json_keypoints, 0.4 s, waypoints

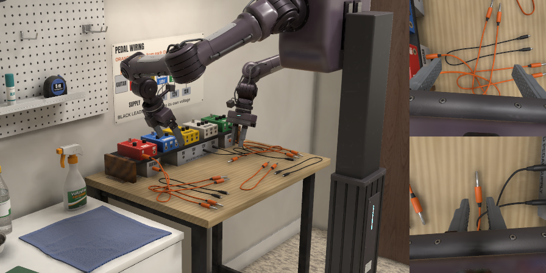R 455 -126 70, -1 31 -95, 100 3 0, 26. L 444 266 183, -10 -46 -88, -98 21 0, 110. Base. Camera -833 1639 741, 61 -74 -28, -77 -64 1
{"right": {"points": [456.9, -163.2, 184.1, 432.5, -126.6, 70.1, 478.2, -125.1, 70.0]}, "left": {"points": [455.9, 321.1, 289.2, 380.6, 279.4, 183.4, 507.5, 252.4, 183.3]}, "base": [0.0, 0.0, 0.000]}

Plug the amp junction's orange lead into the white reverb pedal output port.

{"right": {"points": [457.9, -154.9, 128.2, 433.6, -119.1, 13.9, 479.3, -117.5, 13.9]}, "left": {"points": [455.8, 321.2, 289.2, 380.5, 279.5, 183.4, 507.5, 252.5, 183.3]}}
